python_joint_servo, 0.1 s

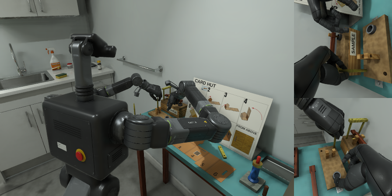R joints 79 41 -64 91 84 -61 27, 570 -101 111, -19 38 -91, 90 44 0, 28, tips 15 17 124, 15 77 126, 7 44 74, -10 40 66, -21 39 60. L joints 78 21 -60 80 62 -59 -36, 653 17 103, 50 6 -86, -22 97 -6, 0, tips 15 -37 125, 16 -57 126, 6 -44 69, -10 -41 61, -21 -40 55. Torso joints 209. Base. Camera -357 -504 623, 78 47 -41, 50 -87 -5
right.servo_j([1.387, 0.722, -1.109, 1.593, 1.473, -1.073, 0.463])
right.gripper.move(0.028)
right.move_thumb(0.015, 0.017, 0.124)
right.move_index(0.015, 0.077, 0.126)
right.move_middle(0.007, 0.044, 0.074)
right.move_ring(-0.010, 0.040, 0.066)
right.move_little(-0.021, 0.039, 0.060)
left.servo_j([1.355, 0.361, -1.040, 1.393, 1.086, -1.034, -0.624])
left.gripper.move(0.000)
left.move_thumb(0.015, -0.037, 0.125)
left.move_index(0.016, -0.057, 0.126)
left.move_middle(0.006, -0.044, 0.069)
left.move_ring(-0.010, -0.041, 0.061)
left.move_little(-0.021, -0.040, 0.055)
torso.move(0.209)
base.move(0.000, 0.000, 0.000)

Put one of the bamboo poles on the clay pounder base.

right.move_thumb(0.016, 0.017, 0.124)
right.move_ring(-0.010, 0.040, 0.065)
left.servo_j([1.349, 0.361, -1.036, 1.387, 1.094, -1.029, -0.630])
left.gripper.move(0.001)
left.move_thumb(0.016, -0.042, 0.124)
left.move_index(0.017, -0.051, 0.125)
left.move_little(-0.021, -0.040, 0.056)
